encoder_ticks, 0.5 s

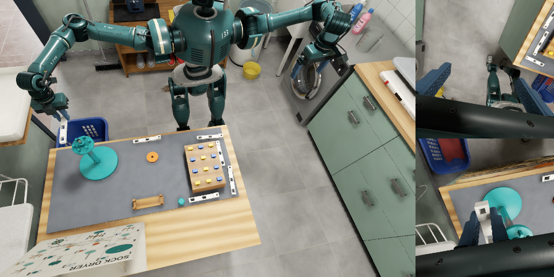R joints 62 112 -66 83 -77 88 156, 226 -675 261, 3 3 -100, 6 100 3, 19. L joints 139 53 -110 93 120 -109 39, 414 302 463, 0 0 -100, 0 -100 0, 110. Torso joints 481. Base. Camera 898 -322 1070, -44 21 -87, 31 95 7
2752,3328,1296,2987,1169,3051,3821,19,3630,2652,800,3101,3409,806,2496,110,481,0,0,2048

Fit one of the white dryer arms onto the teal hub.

2719,3129,1511,2966,1048,3200,3687,0,3630,2652,800,3100,3410,806,2496,110,481,0,0,2048
